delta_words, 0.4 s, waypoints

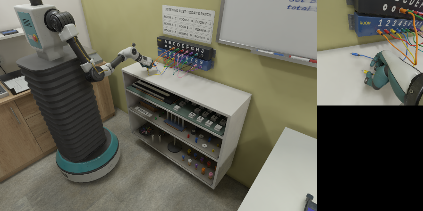R -106 661 1452, 1 90 44, 100 -5 8, 9, tips 18 30 107, 18 64 108, 6 43 74, -10 41 65, -22 39 60. Base. Camera 1549, -2 58 81, 100 3 0

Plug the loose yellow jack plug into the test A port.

R right 1 down 34 near 1 tipaway 1 ccw 1 tipright 1 close 1t500500500i500500500m500500500r500500500l500500500 B500500500
